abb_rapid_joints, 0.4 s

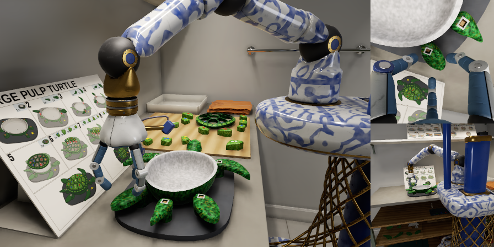R joints -31 64 26 62 -28 57 -27, 500 422 879, 2 3 -100, 9 100 3, 61, tips 0 -38 147, 33 19 147, -33 19 147. Torso joints 591. Base. Camera 272 847 1149, 22 -93 -29, -97 -23 -1
MoveAbsJ [-30.6,64.1,26.3,62.5,-27.7,57.3,-27.0], vmax, fine, tool0;
g_MoveTo 60.6;
Set_thumb [0.0,-38.3,146.7];
Set_index [33.3,18.9,146.7];
Set_middle [-33.3,18.9,146.8];
Set_torso [591.4];
Set_base [0.0,0.0,0.0];

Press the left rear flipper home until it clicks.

MoveAbsJ [-30.3,63.2,26.3,64.5,-28.1,56.8,-27.8], vmax, fine, tool0;
g_MoveTo 43.6;
Set_thumb [0.0,-29.4,146.7];
Set_index [25.3,14.4,146.7];
Set_middle [-24.8,14.4,146.8];
Set_base [0.0,0.1,0.0];
